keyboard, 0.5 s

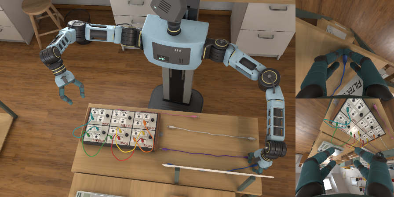R -416 1080 615, 34 78 -53, 85 0 53, 46, tips 19 -31 131, 19 31 131, -19 31 131, -19 -31 131. L 424 1362 362, -12 99 -4, 30 0 -95, 0, tips 19 5 132, 19 -9 132, -19 -21 131, -19 22 131. Base. Camera 1383, -7 87 48, 100 8 0

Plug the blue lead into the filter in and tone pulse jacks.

L> f1 index 0 1 0 middle 0 7 0 ring 0 -6 0
